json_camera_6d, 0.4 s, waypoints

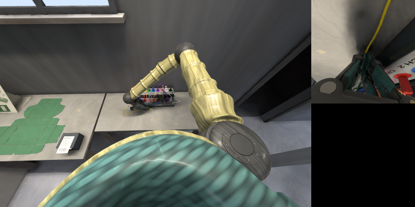R -85 48 961, 51 38 77, -15 -85 51, 3. Base. Head -30 54. Camera 839, 0 -58 -81
{"arm": {"position": [-0.085, 0.048, 0.961], "rotation": [-0.846, 0.377, 0.376, -0.150, -0.847, 0.510], "gripper": 0.003}, "base": [0.000, 0.000, 0.000], "head": [-0.532, 0.950]}

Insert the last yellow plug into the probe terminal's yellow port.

{"arm": {"position": [-0.091, 0.063, 0.946], "rotation": [-0.851, 0.336, 0.404, -0.082, -0.844, 0.530], "gripper": 0.000}, "base": [0.000, 0.000, 0.000], "head": [-0.529, 0.948]}
